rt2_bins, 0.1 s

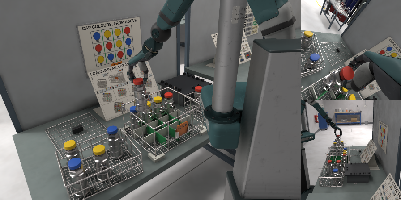R 310 435 1082, 4 -3 -100, 47 89 0, 37, tips 15 20 124, 24 73 126, 6 70 125. Base. Camera -559 307 1443, 88 9 -46, 7 -100 -6

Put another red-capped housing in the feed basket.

0 130 127 128 129 127 127 197 128 128 128 128 128 128 128 128 128 128 128 128
